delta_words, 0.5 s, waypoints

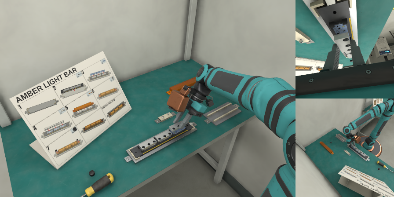R 124 673 671, -50 80 -32, 54 0 -84, 25. Camera 732, 0 63 78, 100 1 0

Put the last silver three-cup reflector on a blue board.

R right 4 down 15 away 3 tipaway 0 close 24
